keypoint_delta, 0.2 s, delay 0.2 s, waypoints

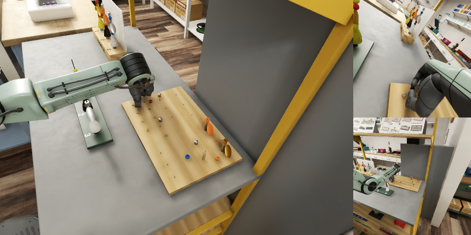R -106 558 623, 0 100 2, 3 -2 100, 1, tips 22 40 129, 24 69 131, 8 52 89, -14 48 80. Base. Camera 570, 4 72 70, 100 -6 0

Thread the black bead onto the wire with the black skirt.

R500490500500499504500499495t501506497i501495497m500500495r500500495 B500500499
